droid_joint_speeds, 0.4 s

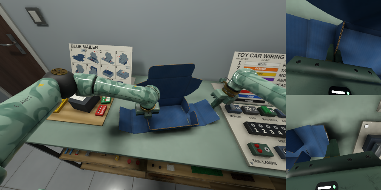R joints 81 41 -79 57 120 -96 29, 596 -331 835, -3 20 -98, 25 -95 -21, 0. L joints 91 16 -105 95 93 -90 127, 493 40 821, 22 5 -97, 25 -97 1, 2. Torso joints 282. Base. Head 8 46. Camera 166 11 1319, 69 10 -71, 14 -99 0

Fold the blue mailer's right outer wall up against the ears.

[-0.13, 0.13, 0.18, 0.21, 0.21, 0.15, -0.12, 0.86, 0.01, 0.00, 0.00, 0.01, 0.01, -0.01, 0.01, 1.00, 0.000, 0.000, 0.000, 0.000, 0.00, 0.00]
